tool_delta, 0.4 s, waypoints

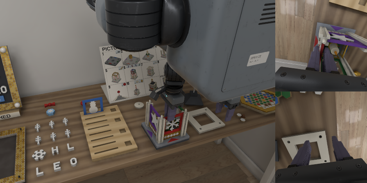R 407 683 847, 0 100 0, 38 0 -92, 56. L 138 601 729, 0 100 1, -38 -1 92, 14. Base. Camera 749, 1 55 83, 100 -2 0

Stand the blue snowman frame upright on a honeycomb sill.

R482499500500500501501 L501501488 B500500500
